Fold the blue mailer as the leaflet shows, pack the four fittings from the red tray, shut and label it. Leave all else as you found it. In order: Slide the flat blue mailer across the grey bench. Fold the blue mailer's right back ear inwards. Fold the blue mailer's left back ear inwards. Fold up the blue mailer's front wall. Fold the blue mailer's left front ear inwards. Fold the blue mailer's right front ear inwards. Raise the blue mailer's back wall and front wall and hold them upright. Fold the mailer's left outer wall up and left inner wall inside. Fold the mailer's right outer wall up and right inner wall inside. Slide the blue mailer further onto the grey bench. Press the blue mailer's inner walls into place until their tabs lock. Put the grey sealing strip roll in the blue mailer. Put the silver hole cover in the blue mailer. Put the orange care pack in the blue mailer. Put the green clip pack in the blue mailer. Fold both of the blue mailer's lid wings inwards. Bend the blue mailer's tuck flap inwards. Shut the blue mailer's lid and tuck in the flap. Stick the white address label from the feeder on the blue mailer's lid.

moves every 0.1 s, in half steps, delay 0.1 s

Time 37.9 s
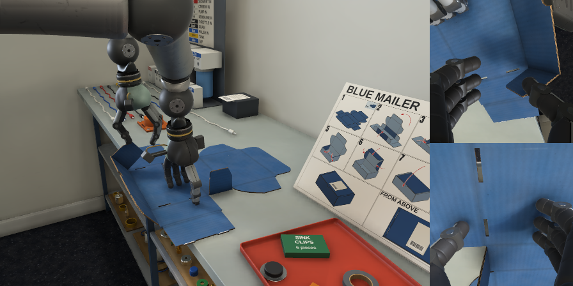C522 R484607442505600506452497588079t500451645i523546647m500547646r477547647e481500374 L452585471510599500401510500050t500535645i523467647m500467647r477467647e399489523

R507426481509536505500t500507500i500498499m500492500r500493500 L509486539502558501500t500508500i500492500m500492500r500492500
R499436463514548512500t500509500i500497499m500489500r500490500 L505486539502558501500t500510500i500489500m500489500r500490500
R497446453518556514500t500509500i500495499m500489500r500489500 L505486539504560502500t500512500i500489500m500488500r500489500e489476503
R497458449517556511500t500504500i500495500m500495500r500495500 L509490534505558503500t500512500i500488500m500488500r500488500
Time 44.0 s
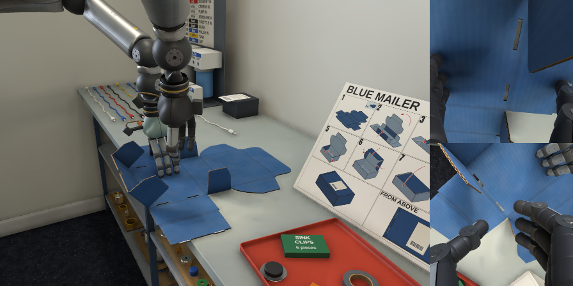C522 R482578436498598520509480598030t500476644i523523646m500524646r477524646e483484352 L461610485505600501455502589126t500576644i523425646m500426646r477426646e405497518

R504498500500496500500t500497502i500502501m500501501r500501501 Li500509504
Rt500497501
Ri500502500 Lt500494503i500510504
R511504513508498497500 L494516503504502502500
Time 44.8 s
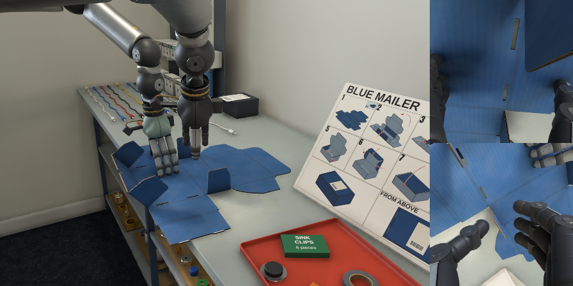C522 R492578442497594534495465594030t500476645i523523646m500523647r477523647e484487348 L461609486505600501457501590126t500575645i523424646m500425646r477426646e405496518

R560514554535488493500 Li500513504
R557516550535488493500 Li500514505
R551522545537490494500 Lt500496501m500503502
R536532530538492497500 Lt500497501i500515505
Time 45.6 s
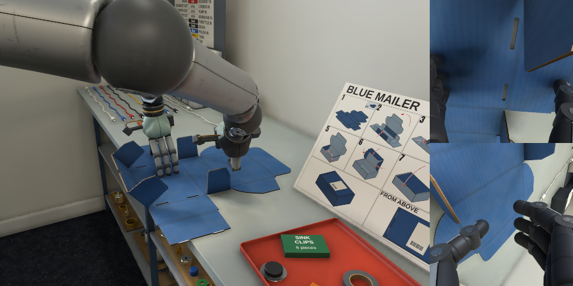C522 R511590457492564577481423561030t500476645i523523646m500523647r477523647e482511341 L461610486505600502457501590126t500575645i523424645m500425647r477426647e405496518

R484510492515498501500 Li500517506m500504501
R468484488506500501500 Li500518506m500504501
R455466483t500498501
R445462480 Li500518506m500504502
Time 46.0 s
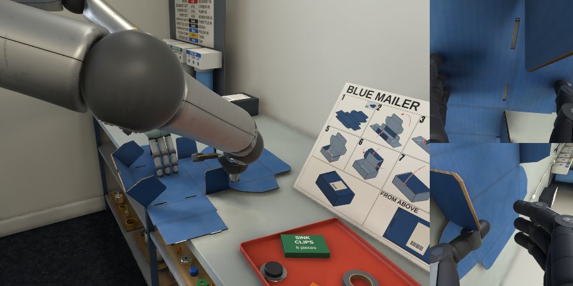C522 R509592455491553584481416550029t500477644i523523646m500523647r477523647e480516336 L461610486505600501458501591126t500576645i523424646m500426646r477426647e404496518

R440468478t500497501
R436480476 Li500518506
R432492474 Lt500496502i500519506
R434504475t500496501e489494465 Lm500504501
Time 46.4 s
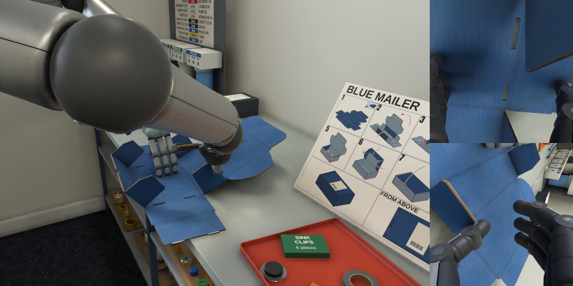C522 R498585450491552585481416550028t500477645i523523646m500523647r477523647e478513326 L461610486505600501459501591126t500576644i523425646m500426647r477426647e404496518

R440512478t500495501 Lr500500499
R451520481t500493501 Li500519506
R459528483
R468526488t500491502 Li500520506
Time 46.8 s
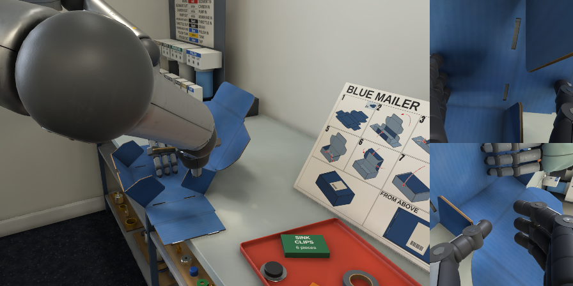C522 R487585445491552585481416550026t500480644i523523646m500523647r477523647e476512319 L461609486505600501459502591126t500576645i523425646m500426647r477427646e404496518

Rt500489503 Lr500499500
R512504506t500488503
R545486521t500487503
R568486533t500486503 Lt500495502m500503501
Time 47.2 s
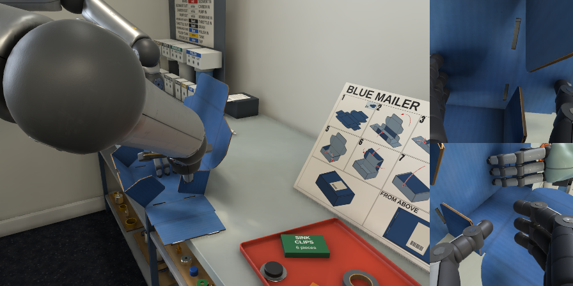C522 R484587444491552585481415550025t500481643i523523646m500523647r477523647e475513318 L461609486506600501459502591126t500576645i523425646m500427647r477426646e404496518

R575498537t500485503
R572516535t500486503e518504557 Li500521506
R570528534e515512562
R557524516496494498500t500486501i500503500m500503499r500503499e511504548
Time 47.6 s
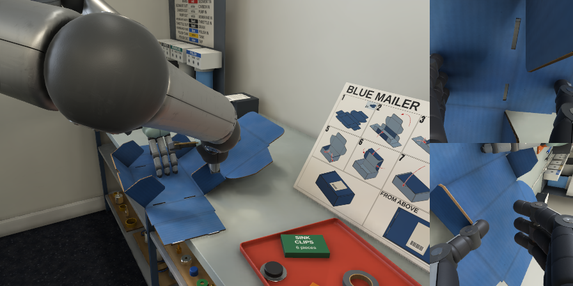C522 R500585451490552585481416550031t500474645i523523646m500523647r477523647e479513328 L461609486505600501459502591126t500576645i523425646m500426647r477425646e404496518

R540504487493486492500t500486500i500507500m500507500r500507500 Lt500495503
R522484453490476484500t500495499i500510500m500510500r500510500 Li500522506m500502502
R507476422486468479500t500498499i500511500m500511500r500511500 Lm500502502
R498472409482464477500t500500499i500509500m500509500r500509500 Lm500502501
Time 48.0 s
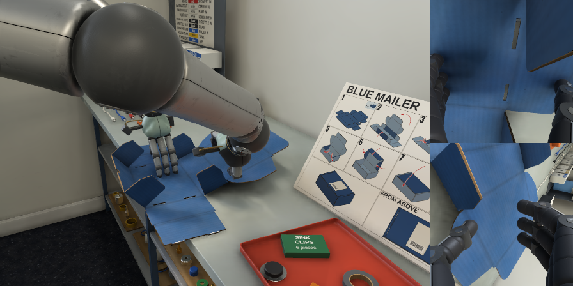C522 R509587448485557581471419551051t500460646i523529647m500529647r477529647e481510333 L461609486505600501459502591126t500576645i523425646m500427647r477425646e404496518

R493472409480462478500i500506500m500506500
R489478422485458472500 Lt500495502
R482490443493450462500e497448494
R476502458498442456500 Lt500494501m500501500
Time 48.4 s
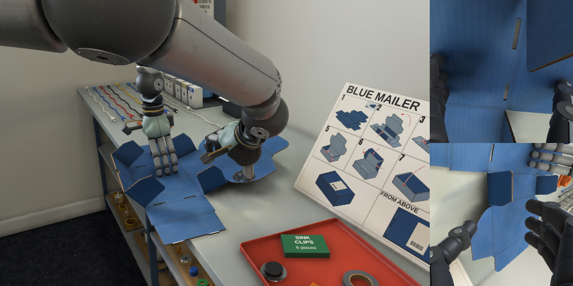C522 R508581428476569568442434547059t500460645i523537647m500537647r477537647e480496326 L461609486505600501459502591126t500576645i523426646m500427647r477425646e404496518

R474506468501442455500e497472501
R474506468501442455500e496486491
R473506466502440454500e493494487 Li500523506
R479502476501454464500e495496488
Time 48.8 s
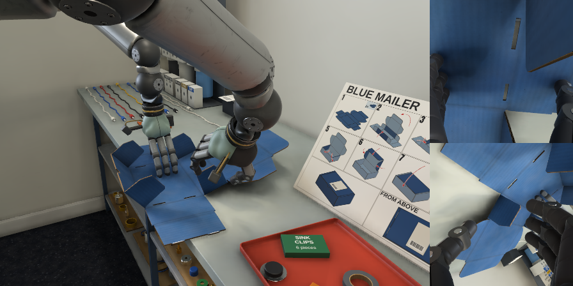C522 R503583419474578557409460514060t500460645i523538647m500538647r477537647e479490323 L461610486505600501459502591126t500576644i523425646m500426647r477425646e404496518

R489502490499478484500
Lt500494503
hold
Li500524506
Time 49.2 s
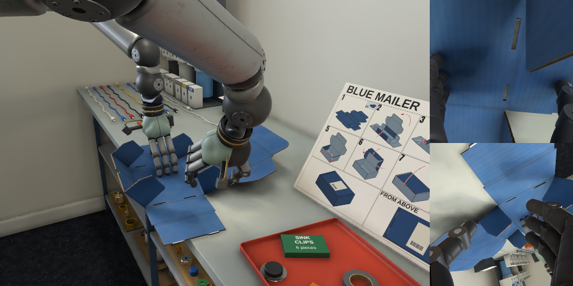C522 R500583415476582552403476493060t500460645i523538647m500538647r477537647e478489321 L461610486505600500459502591126t500576644i523425646m500426647r477425646e404496518

Lt500493503
hold
R497500505
hold
hold
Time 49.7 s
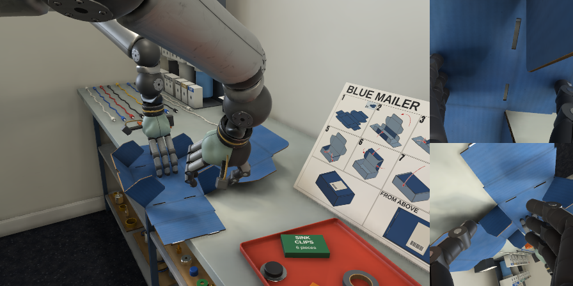C522 R500583416476582552403475494060t500460645i523538647m500538647r477537647e478489322 L461610486505600501459502591126t500576645i523425646m500426647r477425646e404496518

Li500524506
hold
Ri500501500m500501500r500501500 Li500525506
Rt500490501i500510501m500510501r500511501 Lt500492503
Rt500468498i500532499m500532499r500532499 Li500525507
Rt500452489i500549491m500548491r500548491
Rt500447480i500548485m500550483r500550483 Lm500501501
Rt500462480i500533484 Lt500492504i500526507
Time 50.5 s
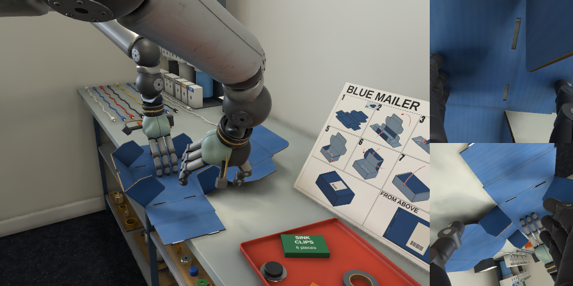C522 R500583416476582552403475494112t500436645i523566647m500566647r477566647e479489322 L461609486505600501459502591126t500576645i523425646m500426647r477425646e404496518

Ri500520487m500520487r500520487
Rt500490492
L491522509m500501500
hold
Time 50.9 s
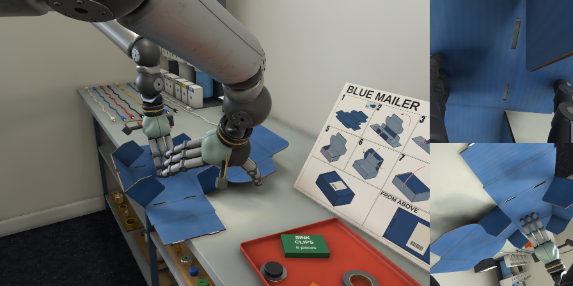C522 R500583416476582552403475494126t500402629i523601630m500600630r477601630e479489322 L461609486505600501459501591126t500576645i523425646m500426647r477425646e404496518

R495504504501498498500 Li500526507
R477528513509480496500 Lt500493502
R458556524519462494500
R454568528523456494500 Li500527506
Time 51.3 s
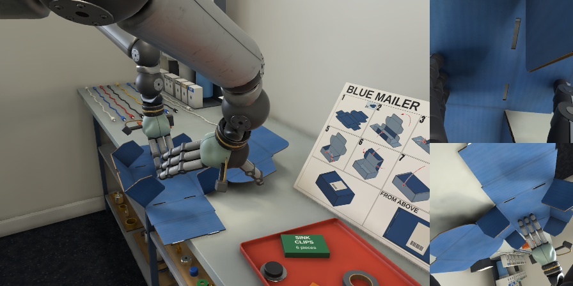C522 R498586417474580553404477486126t500398625i523602629m500601630r477601629e479491323 L461609486505600501459501591126t500575646i523425646m500426647r477425646e404496518

R456570529523456494500e512560538
R466566539520466497500e513562549
R474560545515478501500e511554557 Li500527507
R480546548512486504500
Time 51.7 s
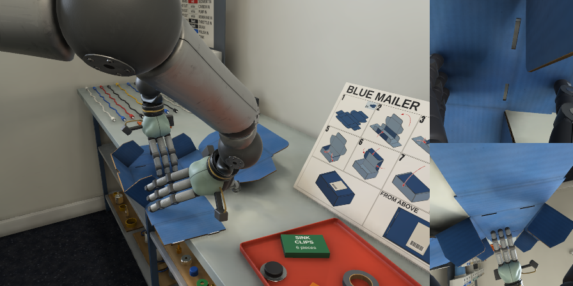C522 R489601423459573556412486455126t500397625i523602629m500601630r477601629e482502331 L461609486505600501459502591126t500576645i523425646m500426647r477425646e404496518

R483532545510490503500 Li500527507
R484518544508492502500
R484506539506494501500 Li500528507
R481498528513494498500
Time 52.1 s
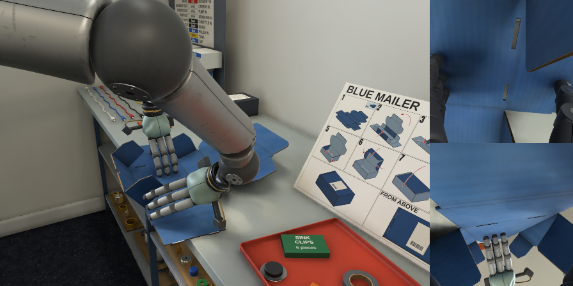C522 R485609433452567557417488445126t500397625i523602629m500601630r477601629e482510342 L461609486505600501459502591126t500576645i523425646m500426647r477425646e404496518

R476492517519494494500
R464486504519496490500
R452484498517500484500
R447490502519506485500
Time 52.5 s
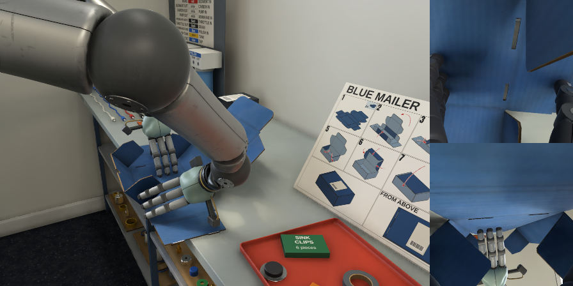C522 R481607436454562563418497442126t500397624i523602629m500601630r477601629e482512338 L461609486505600500459502591126t500576645i523426646m500426647r477425646e404496518

R450496510521512490500i500498501m500498501r500498501
R460496520521518495500i500494504m500496503r500495503
R473494526516522499500t500507505i500497502m500497502r500497502 Li500528507
R487488520509514505500t500516511i500495504m500494505r500495504
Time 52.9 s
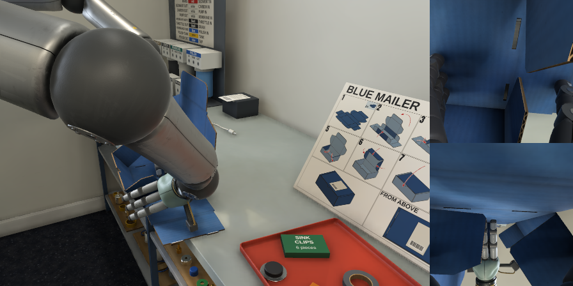C522 R473606437467555576412511453126t500397624i523599631m500599631r477599631e478516326 L461609486505600500459502591126t500576644i523426647m500426647r477425646e404496519

R499482511503506508500t500516511i500496504m500494504
R503478506499502511500t500515510i500494504m500493504r500494504 Lt500491504
R504478505497500510500t500511507i500495503m500494503r500494504
R505480503498500508500t500509506i500494503m500495503r500493504 Li500527506
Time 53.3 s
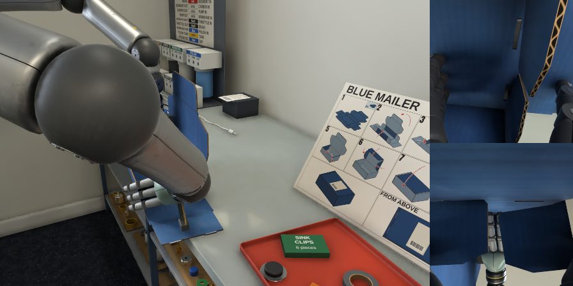C522 R473604439470551581408506461126t500407632i523594635m500592636r477596633e476518323 L461609486505600500460502591126t500577644i523427647m500427647r477425646e404496519

R506482501498500508500t500506504r500496502
R504488500497500505500t500499500i500501500m500501500r500501500e504490505 Lt500490504
Rt500496497i500504498m500503498r500504498e504492505 Li500526506
R499498502500500500500t500495497i500504498m500503498r500505498
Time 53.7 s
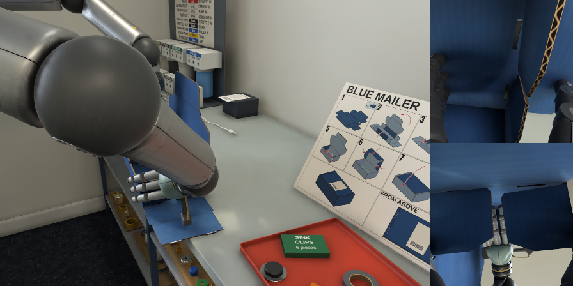C522 R474600439467550580408500461126t500412635i523590637m500589638r477591636e477516324 L461609486505600500460502591126t500576645i523427647m500427647r477425646e404496519

Rt500497497i500503498m500502498r500503498 Lm500499500
Rt500498498i500503498m500502498r500503498
R497500501t500498498i500504497m500503497r500503497
Ri500502499m500503498r500503498
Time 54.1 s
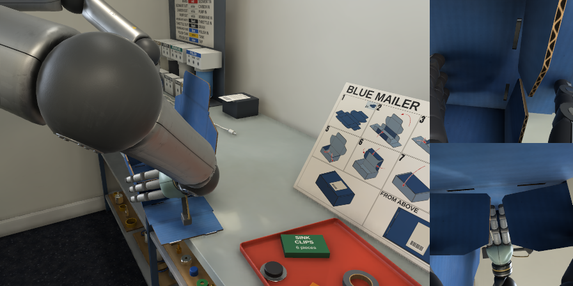C522 R474600439466550580408500461126t500406631i523594635m500592635r477596634e477516324 L461609486505600500460502591126t500576645i523426647m500426647r477425646e404496519

Rm500503498
Li500526506
Rt500495497i500502498m500498501
Ri500498500m500494504r500495502
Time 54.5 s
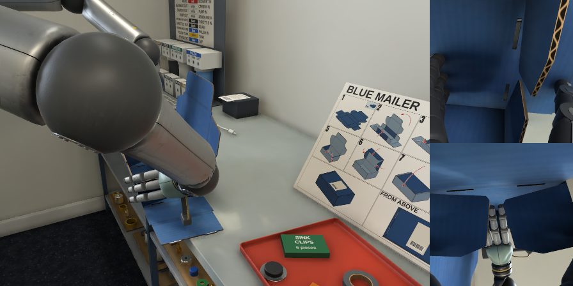C522 R474600439466550580408500461126t500404629i523596634m500595633r477599631e477516324 L461609486505600500460502591126t500576645i523426647m500426647r477425646e404496519

Ri500494503m500499501r500492505
Ri500490506m500501500r500489506
Ri500489507m500501499r500489507 Lt500490503i500525506m500500499
Ri500501499r500503498
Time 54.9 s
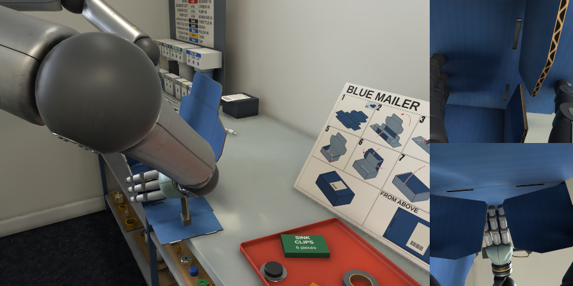C522 R474600438466550580408500461126t500398625i523591636m500594634r477593635e477516324 L461609486505600500460502591126t500576645i523426647m500426647r477425646e404496519

Rt500509507i500501499m500495503r500502499
Rt500518512i500497501m500490506r500497501 Lt500489504
Rt500525515i500490505m500486508r500488506
Rr500488506 Lm500500501
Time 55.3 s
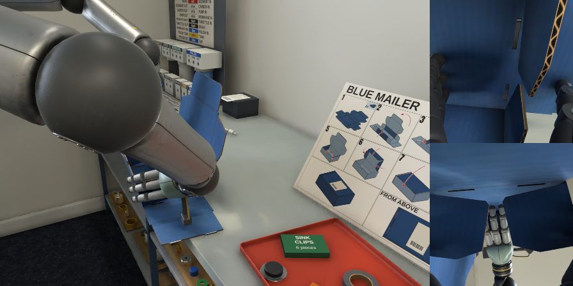C522 R475600438467550580408500462126t500402628i523588637m500591635r477592635e477516323 L461609486505600500460502591126t500576644i523426647m500426646r477425646e404496519

Rt500521511i500489505m500486506r500486506
Rt500518509i500489505m500487506r500487506
Ri500488505m500489505
Rt500511506i500491504m500493504r500495503 Lm500501500
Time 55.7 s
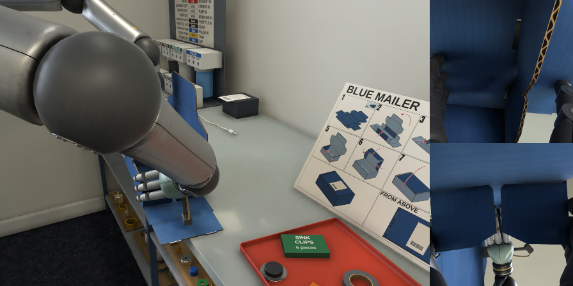C522 R475600438467550580408500462126t500417638i523579642m500580641r477579642e477516323 L461609486505600500460502591126t500576645i523426647m500425647r477425646e404496519

Rt500504502i500498501m500498501r500499500 Li500525506
Rt500501500i500502499m500501499r500501499
Rt500500499m500502498r500502498
Rt500500499i500502498r500502498 Lt500489505
Ri500502498m500502498r500502498
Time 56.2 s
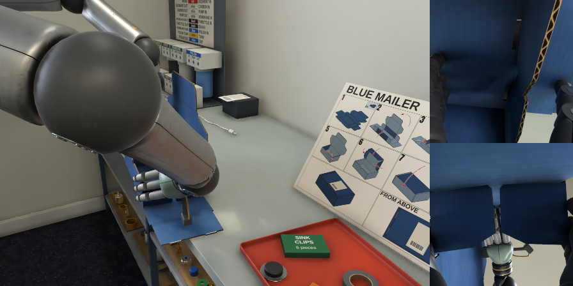C522 R475600438467550580408500462126t500414637i523580642m500581641r477579641e477516323 L461609486505600500460502591126t500576645i523426647m500426646r477425646e404496519

Rt500501500m500502499r500502499
Rt500501500i500502499m500502499r500502499 Lt500489504
Rt500490494i500506498m500506497r500510495
Rt500490495i500502501m500502501r500509496 Li500524506m500501501
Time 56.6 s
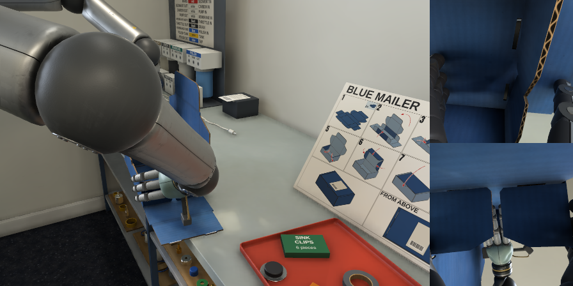C522 R474600439467550580408500462126t500413635i523582640m500583639r477582639e477516324 L461609486505600500460502591126t500576645i523426647m500426646r477425646e404496518

Rt500491495m500501501
Ri500501500m500503499
Rt500509506i500496501m500498500r500496502
Rt500521512i500490504m500493503r500490505 Lm500502500
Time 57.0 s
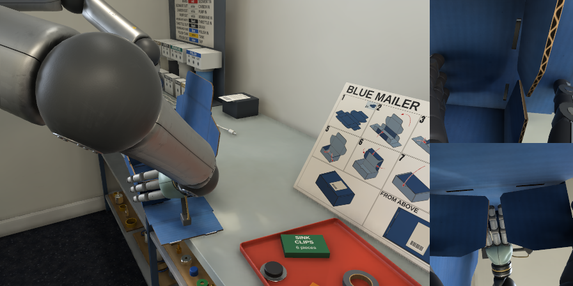C522 R474600438466550580408500461126t500401629i523585640m500588638r477591635e477516324 L461609486505600501460502591126t500575645i523426647m500425647r477425646e404496518

Rt500528515i500485506m500487506r500485507
hold
Rt500519509i500486506m500489505r500490505 Lt500489503
Rt500522509i500479508m500486506r500488506
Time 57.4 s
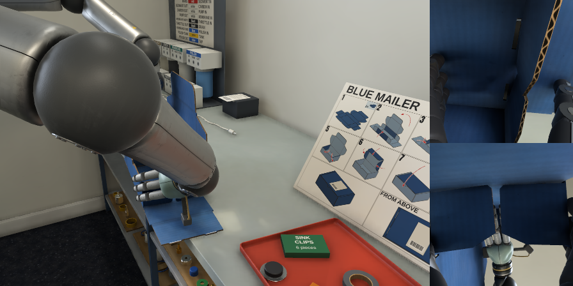C522 R475600438467550580408500462126t500417638i523579643m500580641r477579641e477516323 L461609486505600501460502591126t500575645i523426647m500426646r477425646e404496519

Rt500521509m500487506
Rt500519509i500481507m500490505r500490505 L493514505
Rt500516508i500487505m500493504r500493504 L485476508504502500500t500489504m500501501
Rt500513507i500486505m500495503r500495503 L478432509504508500500
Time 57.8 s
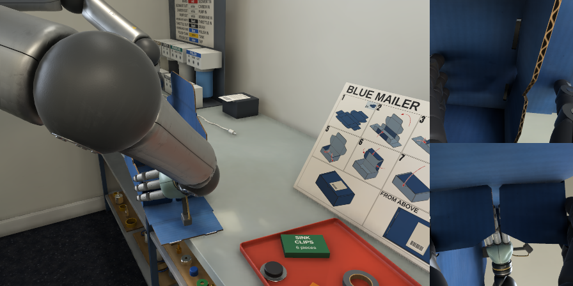C522 R475600438466550580408500461126t500416638i523577644m500578643r477577643e477516323 L461609486505600500459502591126t500575645i523426647m500426646r477425646e404496519

Rt500510505i500489504m500496502r500496502 L476400503504506497500t500501500i500503501m500499500
Rt500511505i500486505m500494502r500494502 L471394499504508497500t500504498i500488496m500501500r500503501
Rt500510505i500487505m500495502 L455418513503536495500t500502497i500487494m500505499r500506500e448440531
Rt500509505i500488505m500496502r500495502 L436450532503568495500t500496497i500494495m500508499r500509500e425452544
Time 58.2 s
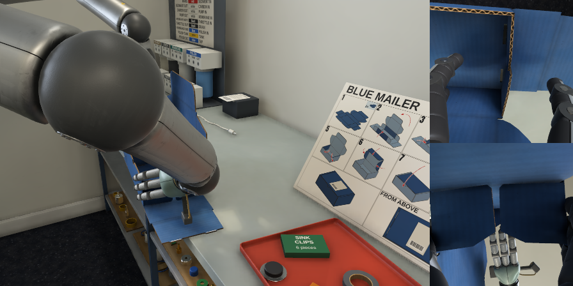C522 R475600439466550580408500461126t500415638i523578644m500579643r477578644e477516323 L456591487506600502465500594124t500569647i523443651m500427647r477426646e397485524

Rt500510505i500488504 L425464540501582494500t500492499i500502498m500510500r500510500e409466550
Rt500509505i500491503m500498501 L424468542502588492500t500490499i500507499m500510500r500510500e399476547
R500504500500496500500t500507503m500499500r500497501 L429476537506588489500t500491500i500510500m500510500r500511500e399494542
R502502501500492500500t500507504i500490504 L436486532511586488500i500511500m500511500r500511500e397518541
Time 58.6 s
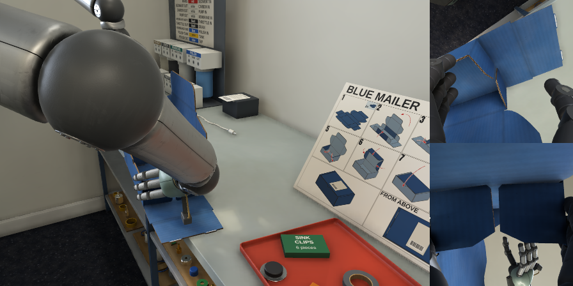C522 R474600439466550580408500461126t500413638i523577645m500579643r477577644e477516323 L441581495513599499523498597107t500562645i523440647m500438647r477438647e377476534

R502504501498490499500t500509504i500489504m500497501r500495502 L445498528515586483500t500494500i500511500m500511500r500512500
R503502499498490499500t500513507i500486505m500494503r500492504 L450508522519586481500t500494500i500511500m500512500r500512500e399546529
R504502500501490498500t500509505i500488504m500497502r500494503 L454508519521584477500t500494500i500511500m500512500r500512500e392548521
R504502502501490498500t500508504 L453512521519584476500t500493500i500511500m500512500r500511500
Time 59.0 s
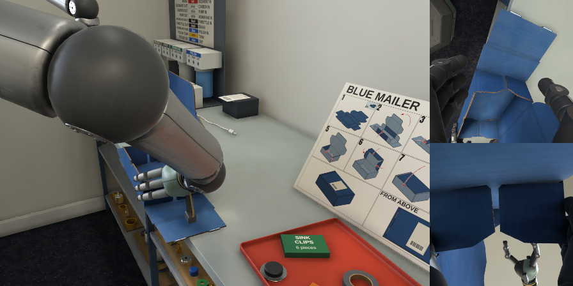C522 R475600439461550577411499455126t500414637i523577645m500579643r477577644e478515326 L429580502525597497576482562086t500555646i523453647m500451647r477452647e354482542

Rt500510506i500487505m500497502r500493503 L453516521519578476500t500491500i500505500m500510500r500505500e376556501
Rt500509504i500488504m500497501 L454526523520570474500t500490500i500505500m500505500r500505500
Rt500508504m500498501r500494502 L453550530520558470500t500490500m500503500r500504500
Rt500505503i500492503m500499500r500495502 L454574532518546466500t500490500m500502500r500504500
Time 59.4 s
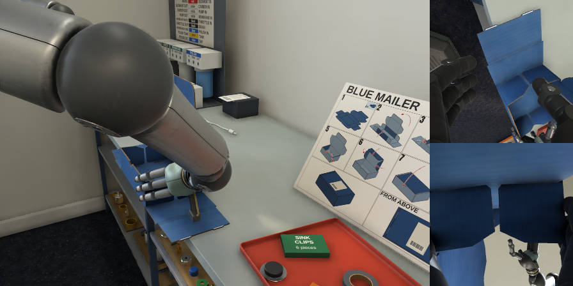C522 R475600439458550576413500451126t500413637i523577645m500579644r477577644e479515328 L419584507540591493592461507066t500547646i523462647m500463647r477461647e326494542

Rt500506504i500490504 L452584536518540464500t500497499i500504499m500504499r500504499
Rt500507504i500491503r500495502 L454586541519538463500i500501500m500501500r500501500
Rt500505503i500493503m500501500r500497501 L456588542520538461500t500498499
Rt500503502i500494502r500499500 L462588539519536463500t500495499i500502500m500502500r500502500
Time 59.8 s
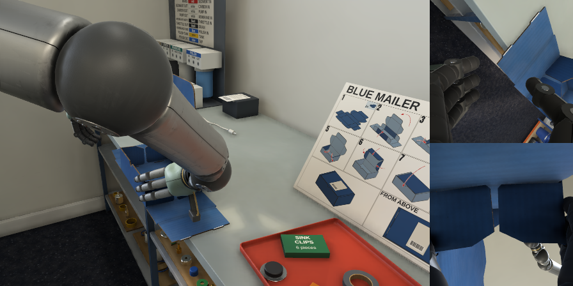C522 R475600439458550576413500451126t500412637i523576645m500579643r477577644e479515329 L409601515559580489575440472056t500540645i523466646m500466646r477465646e304501535

Ri500495502r500502500 L488590519512526472500t500485498i500507499m500507499r500507499e564530524
Rt500504503i500493503m500496502r500501500 L519592494505514482500t500499500i500499500m500499500r500500501e585558526
Rt500505503m500495502r500499500 L547564470500506491500t500501501r500498500e570560516
Ri500493503r500497501 L561536455
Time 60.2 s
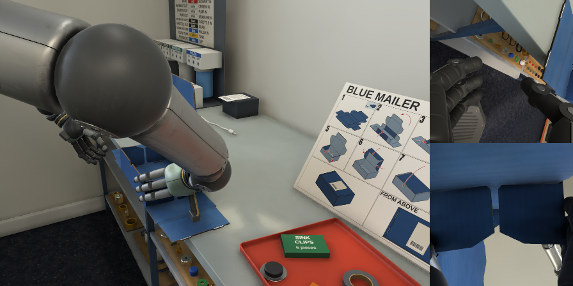C522 R475600439458550576413500451126t500411637i523577645m500580643r477579644e479515328 L407620520571568483555431453045t500532644i523469646m500469646r477469646e313506538

R499502497t500504502i500495502m500497501r500499500 L546512463i500498500m500498500
Rt500503502m500498501r500501500 Lr500499500
Rt500504503i500495502 Lt500501500
Rt500506504i500494503m500497502r500499501 Lt500501500
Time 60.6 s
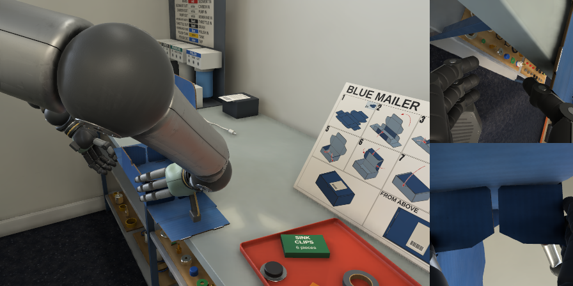C522 R475600440458550576413500452126t500411636i523577645m500578644r477578644e479515328 L416625514573566482553429453053t500536645i523465647m500465646r477465646e321513539

Rt500505503i500495502 L501496498
Rt500504502i500497501m500498501r500499500 L504468502502502501500t500501500
Ri500498501 L508430506503508504500
Rt500503502m500499500 L514410498508514502500
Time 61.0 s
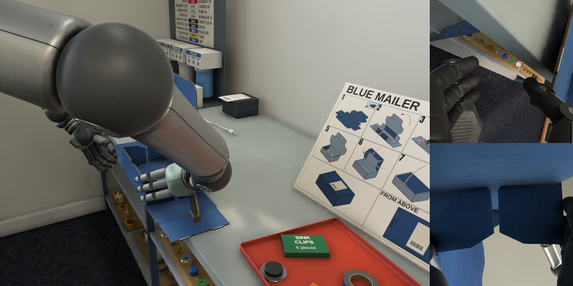C522 R475600439458550576412500452126t500410636i523577645m500579644r477578644e479515328 L416620514572567482553430452054t500536645i523465647m500465646r477465646e320512539

L522410484513518500500
Rt500504503i500498501r500498501 L532412474518524500500t500502500
Rt500504502i500499500 L539412464522528500500
Rr500499501 L545422456522530500500
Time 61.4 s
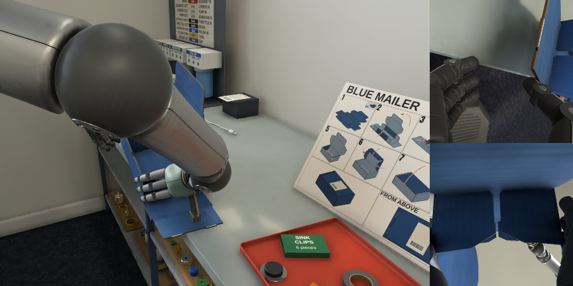C522 R475600439458550576412500452126t500410636i523575646m500578644r477579643e479515328 L422600511569570479544437437054t500536645i523465647m500465646r477465646e313504538

Rt500503502 L553434451522530500500
Rr500498501 L563452447522532500500
Rt500504502i500499500m500499501r500496502 L572470452522530500500e594502524
Rt500504502i500508495m500505497r500503498 L576480458518524500500t500500499e597502521
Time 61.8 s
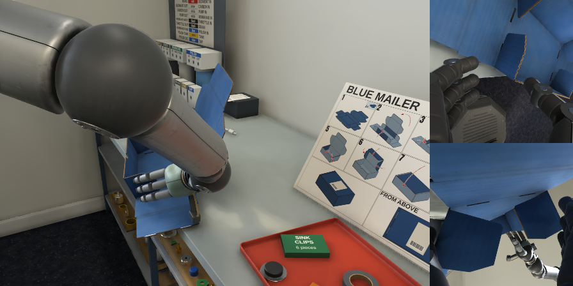C522 R475600439458550576413500451126t500413638i523574646m500578644r477579644e479515328 L434588501564573476527450418055t500537645i523465647m500465646r477465646e320503540

Rt500503502i500509495 L573488464512518499500t500499500e593508512
Rt500502502i500508496 L567502467507510499500e587510507
Rm500502499 L565512471505502498500
R498498499 L556526475504498500500
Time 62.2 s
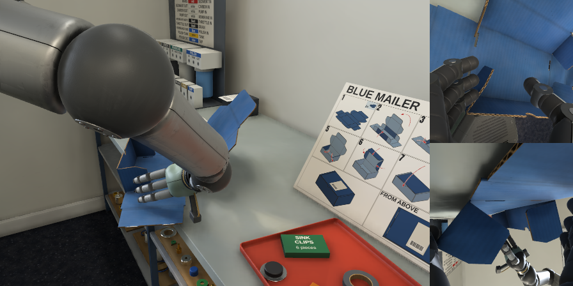C522 R475600439458550576413500451126t500415639i523582642m500582642r477582642e479515328 L450587493561575475518457412054t500537645i523465647m500465646r477464646e340504543

L546534481505496503500t500499500i500501500m500501500r500501500
L530532486511494506500
L514526489515490506500t500493499i500504500m500503500r500504500
L504520493519488507500t500484497i500508499m500508499r500508499
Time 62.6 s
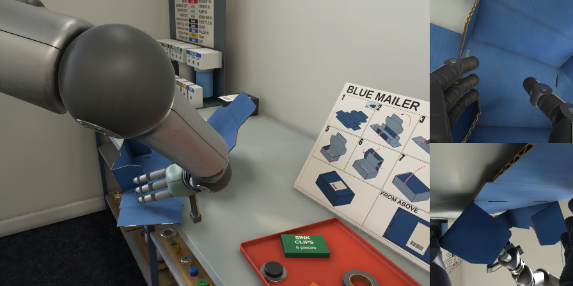C522 R475600439458550576413500451126t500416640i523582642m500583641r477582642e479515328 L459594489559579482522463410053t500536645i523465647m500465646r477465646e356508542

L497516496521486511500t500478494i500512498m500512498r500512498
L497512496521486511500t500476492i500514497m500514497r500514497
L497512496521486511500t500481494i500513498m500513498r500513498
L496512498518490509500t500510505i500498502m500498502r500499502
